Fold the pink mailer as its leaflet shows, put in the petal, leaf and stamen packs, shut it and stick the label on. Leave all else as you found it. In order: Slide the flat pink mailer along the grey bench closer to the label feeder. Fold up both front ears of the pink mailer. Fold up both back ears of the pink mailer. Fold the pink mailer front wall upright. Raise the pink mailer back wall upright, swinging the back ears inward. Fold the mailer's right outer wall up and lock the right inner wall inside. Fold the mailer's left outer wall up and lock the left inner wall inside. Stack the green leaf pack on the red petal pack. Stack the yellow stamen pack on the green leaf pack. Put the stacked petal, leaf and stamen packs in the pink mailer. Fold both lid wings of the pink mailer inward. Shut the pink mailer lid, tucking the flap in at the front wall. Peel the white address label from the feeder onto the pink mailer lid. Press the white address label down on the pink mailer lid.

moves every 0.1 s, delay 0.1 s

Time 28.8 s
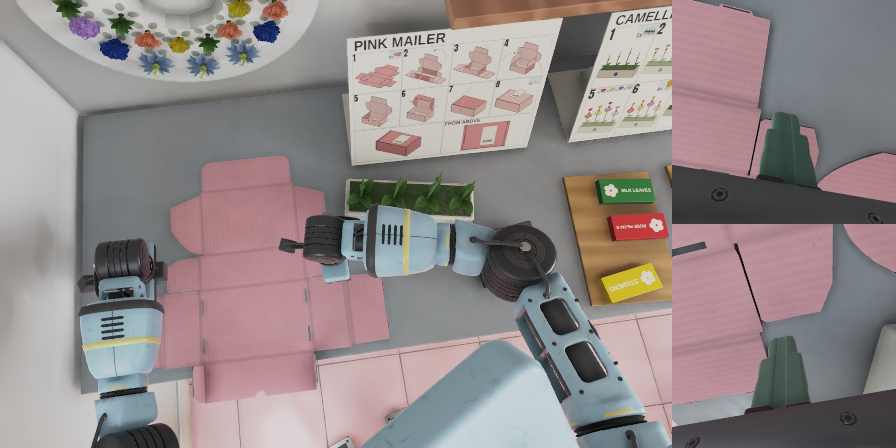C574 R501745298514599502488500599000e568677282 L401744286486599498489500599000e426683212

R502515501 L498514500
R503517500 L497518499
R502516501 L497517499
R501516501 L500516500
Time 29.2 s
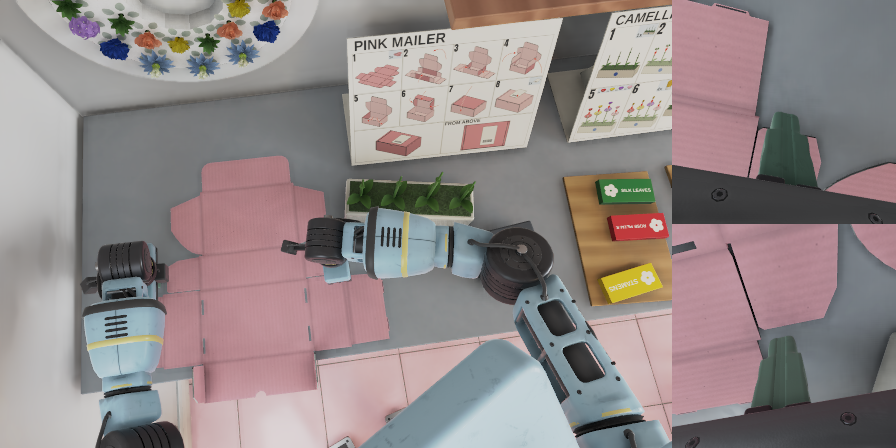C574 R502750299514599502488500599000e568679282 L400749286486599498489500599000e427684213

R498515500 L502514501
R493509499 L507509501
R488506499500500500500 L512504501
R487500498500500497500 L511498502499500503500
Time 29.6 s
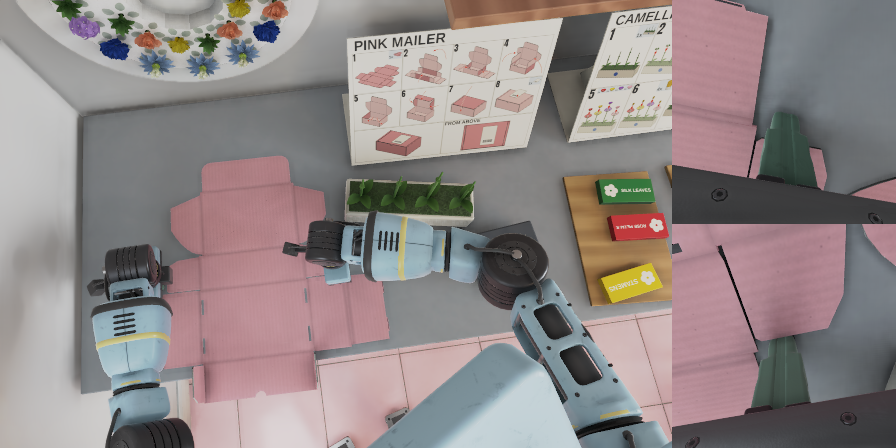C574 R502754299515599502489500599000e566681280 L401753286485599499489500599000e430685215

R489494498501500494500 L507491502499500507500
R489488498501499490500 L509485504499501511500
R489483498502499486500 L512484503498501514500
R488484497502499485500 L514486503498501515500
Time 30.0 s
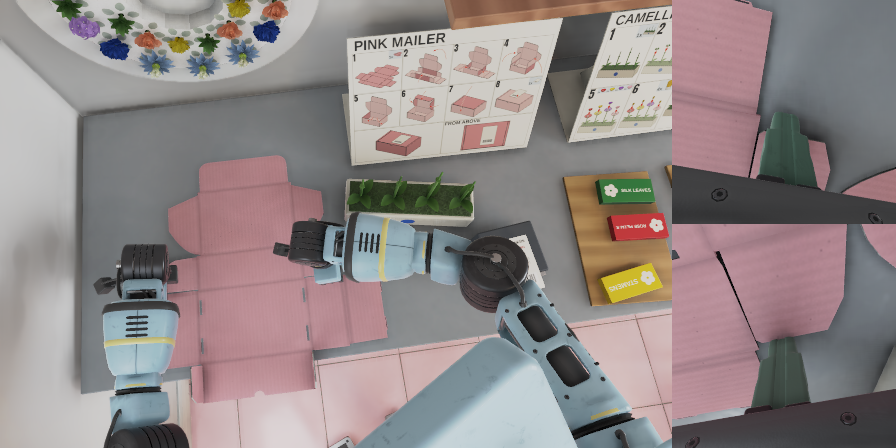C574 R501752299528596502489501599000e557680278 L401750286472596496488500599000e428687212

R487487497502499487500 L514490503499501512500
R491499497500499502500 L510502503501501497500
R496512498498499519500e537502520 L505515502502501481500
R502516499496499524500 L500518501502501477500
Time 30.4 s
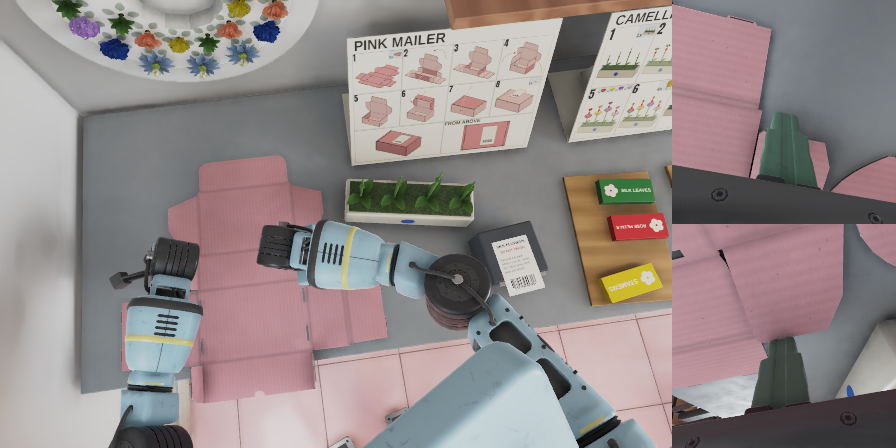C574 R500747299544590505489500599000e546677273 L403745286457590495488500599000e429687213

R505510499496500522500 L496513501502501479500
R505508499497500518500 L495510501502500482500
R504510499498500515500 L496511500502499485500
R498510499499500512500 L503509500502500488500
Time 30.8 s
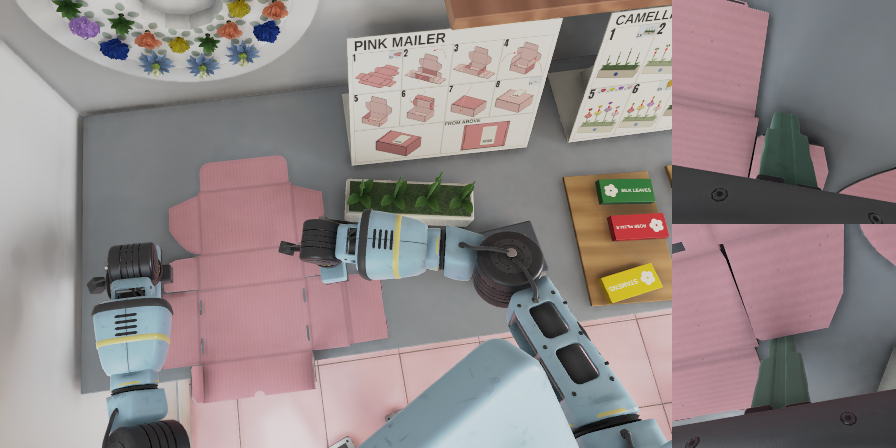C574 R502752299514599501489500599000e567680281 L400752286486599498489501599000e429685214

R492504499499500509500 L509503501501500492500
R489497499499500505500 L509495502500500495500
R488488499 L508485502
R484478498500500502500 L514479503
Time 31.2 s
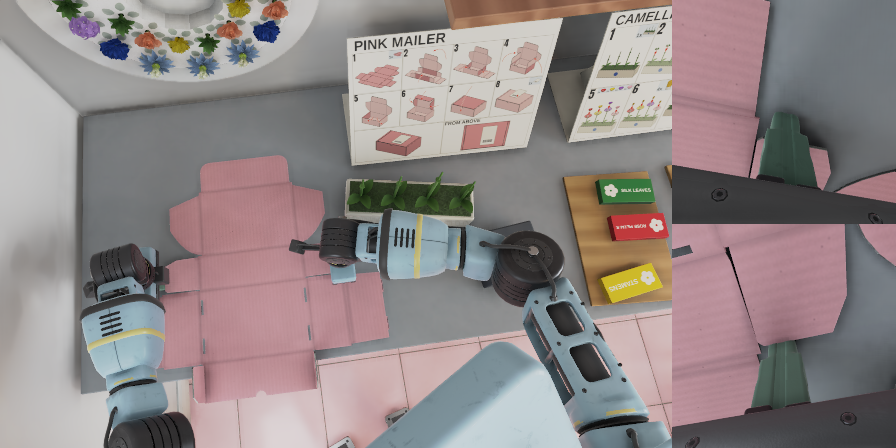C574 R501754299502600500489500599000e573682281 L402753286499600499488501599000e431682216

R480475496 L520478503
R474477495e481488500 L525481503
R471483495e476489498 L527486503
R472490497 L526491503
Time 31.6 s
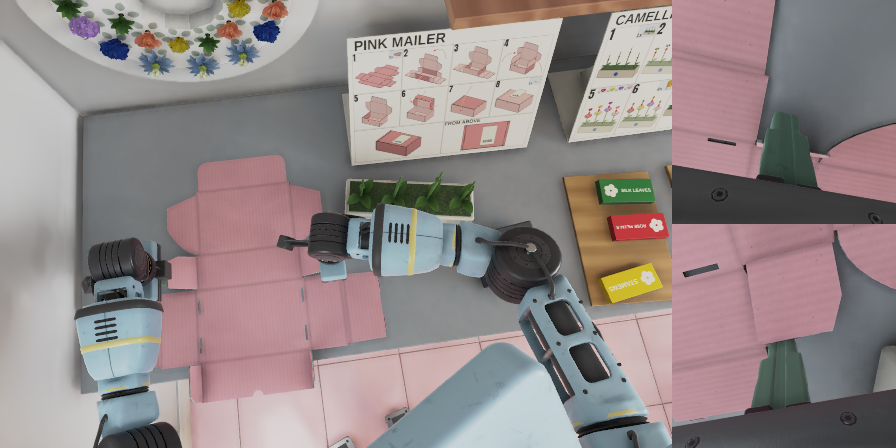C574 R495744298500600500489500599000e569678282 L409743287499600500489500599000e427684212

R471495496 L528495503
R480510496 L523503502
R490528498 L514510501
R497530500 L514512502
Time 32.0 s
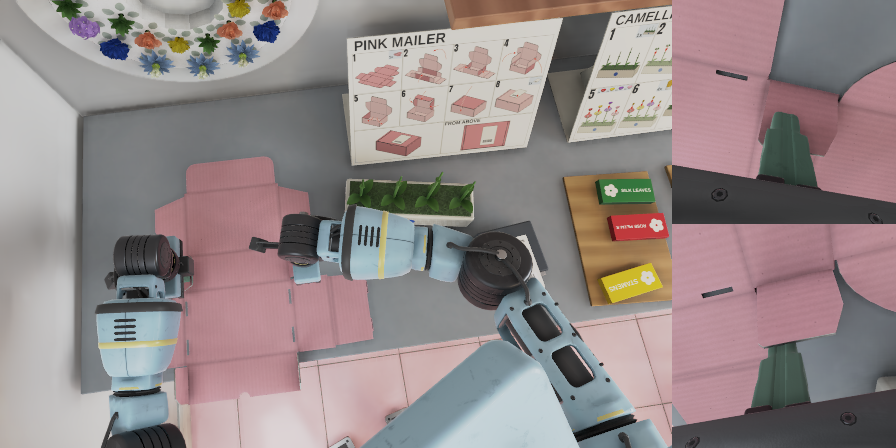C574 R484743297500600500489500599000e558677279 L419741288500600500489500599000e428687212

R499519500 L521511503e505506501
R500507500 L524513503e507507501
L522518502e510508501
R500495500 L515517501e509507501
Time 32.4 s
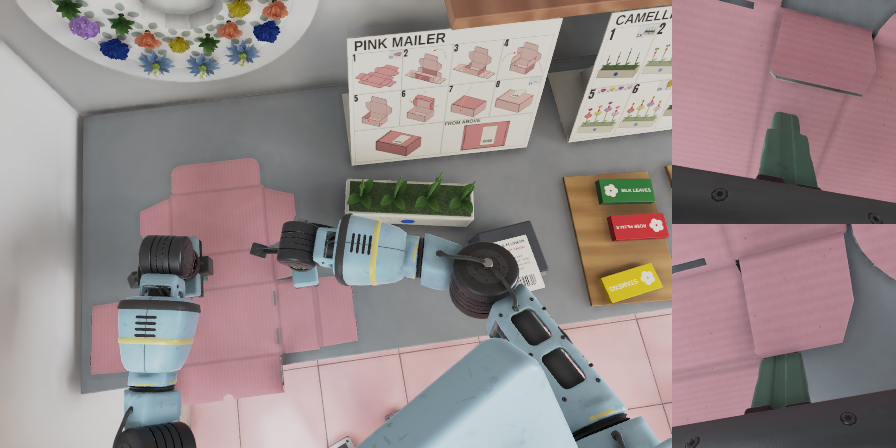C574 R483752297500600500489500599000e556681277 L428746289500600499489501599000e431690213

R499491500 L506514500e506505500
R491494499 L502510500
R480502498 L501505500
R478510497
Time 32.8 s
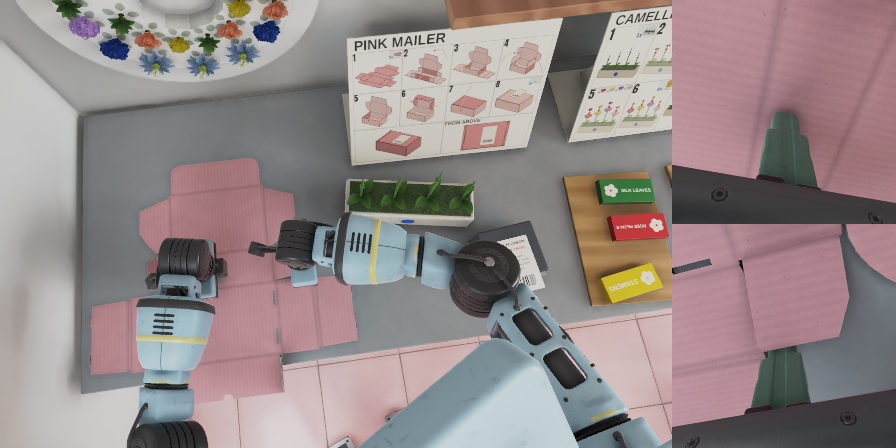C574 R481749297500600500489500599000e554680276 L432752290500600499489501599000e434692213

R484514497 L499501500
R492511499
R497505500 L500499500
R505492501 L494489499
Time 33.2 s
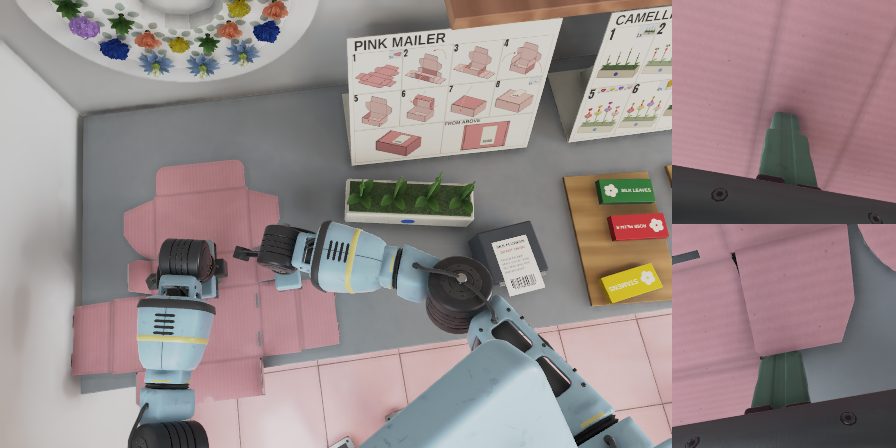C574 R474754296500600500489500599000e545682271 L432753289500600499489501599000e434692213

R513478501e519489516 L486475499
R517474503e524486518 L481473499
R518479503 L479481498
R523485503 L472487496
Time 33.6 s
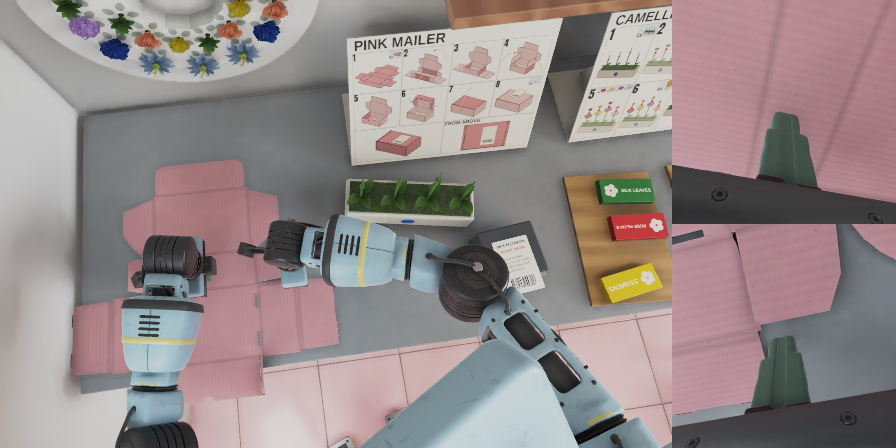C574 R479746296500600500489500599000e552678276 L427745289500600500489500599000e430689212

R531485504 L463487496
R532491504 L463492496
R527497503 L471498497
R517501502 L481500498
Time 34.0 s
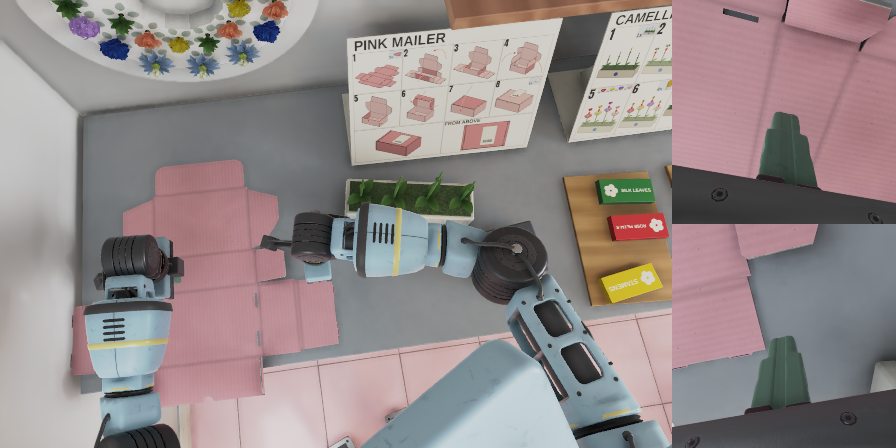C574 R491740298500600500489500599000e566676282 L412740287500600499489501599000e426684212

R506501501
hold
L500500500
L500501500500500500540
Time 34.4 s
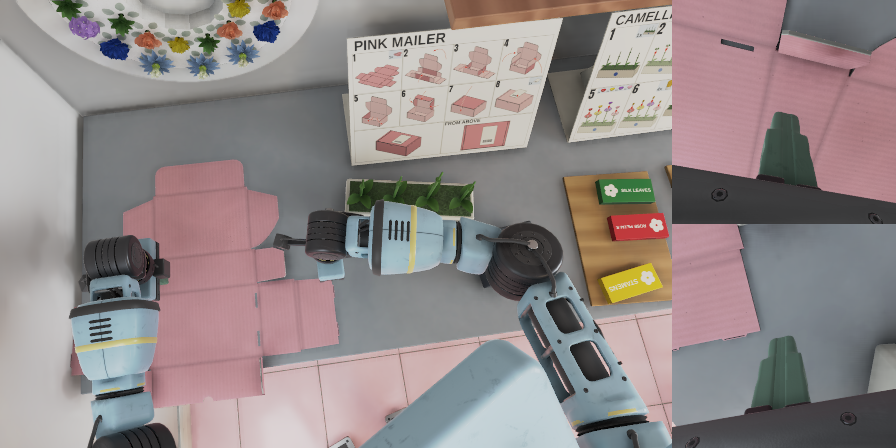C574 R495741298500600500489500599000e570676283 L408740287500600499489501599000e425683212

L498503495500500500540
L495507489500500500540
L493511486500500500540
L493513485500500500540
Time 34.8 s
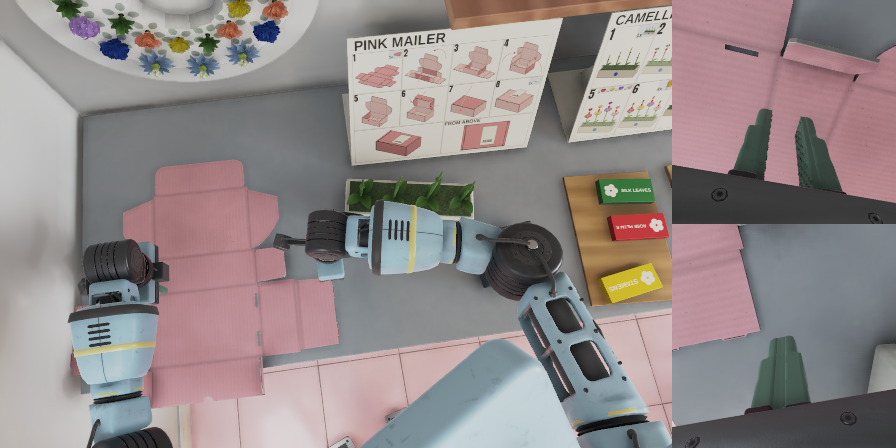C574 R495741298500600500489500599000e570676283 L407741285500600499489501599029e423685210

L495515489500500500540
L497518494500500500540
L499518497500500500528
L500516499
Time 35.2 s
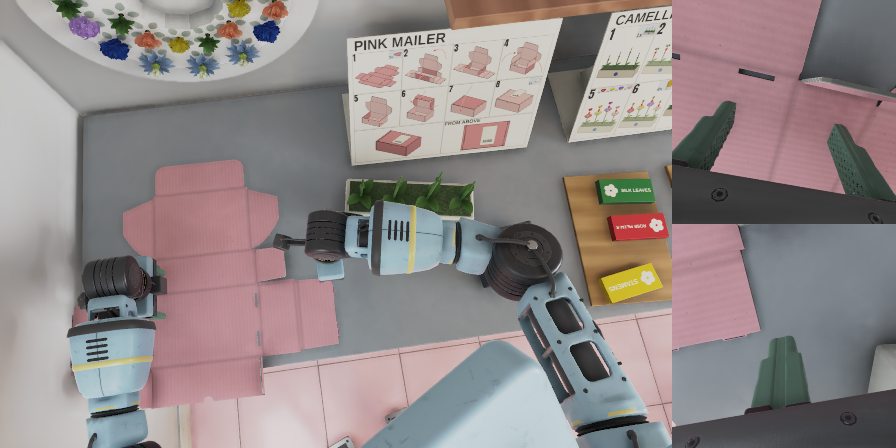C574 R495741298500600500489500599000e570676283 L404748280500600499489501599087e421689205

L500513500
L501511500
R504501500 L509507501
R508502500 L520506501
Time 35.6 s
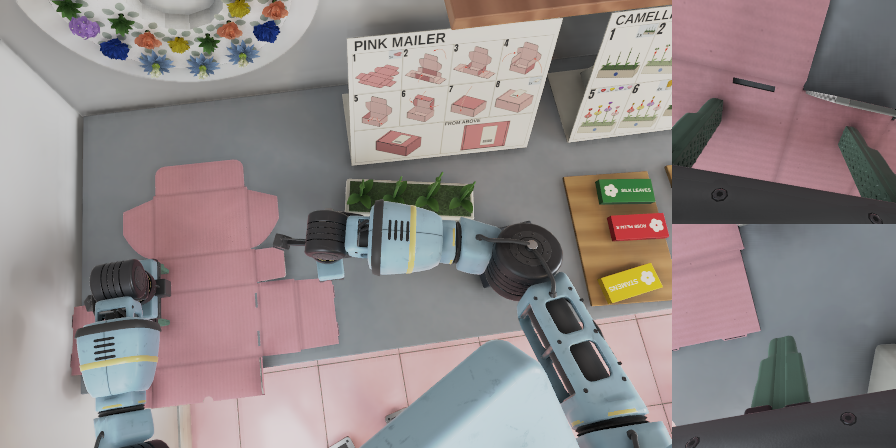C574 R495741298500600500489500599000e570676283 L404753280500600500489500599100e423690206

R511503501 L529506501
R511502501 L532506502
R512502501 L532507502
R511502500 L532506501
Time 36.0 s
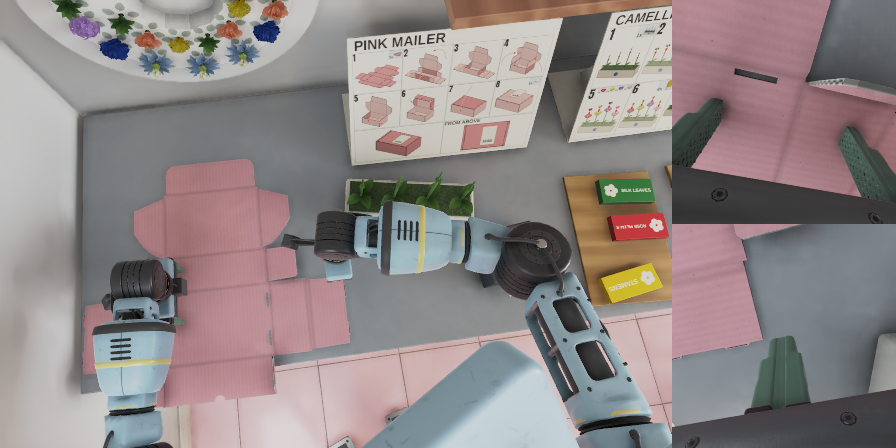C574 R499742298500600500489500599000e574677283 L413753280499600500489500599100e424693205

R511502501 L531506501
R511502501e511497502 L531506502
R512503501 L532506502
R511502500 L532506502
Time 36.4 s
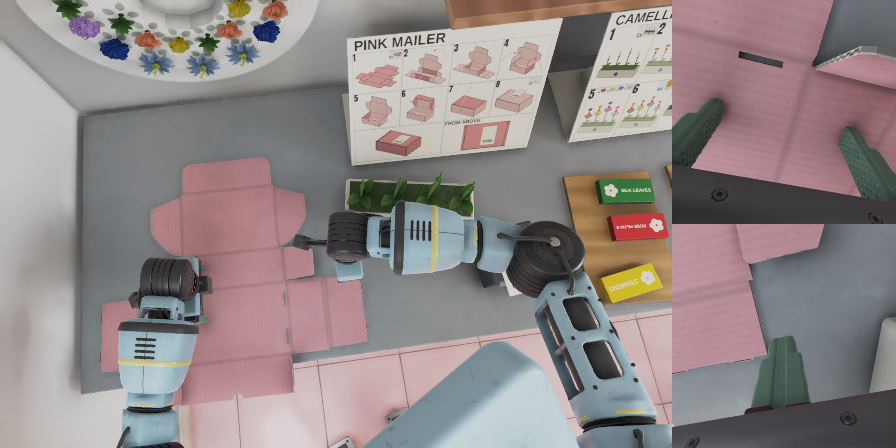C574 R504743298500600500489500599000e579677284 L426753281499600500489500599100e427696205

R508501500 L531506501
L531506501
L523506501
L512506500
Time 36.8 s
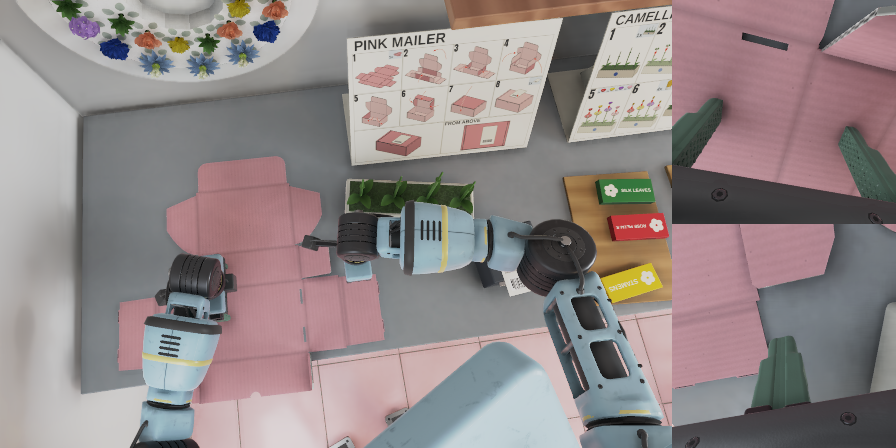C574 R508743298500600500489500599000e583677284 L438753282499600500489500599100e431699206

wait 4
R500501501
hold
R499501501
hold
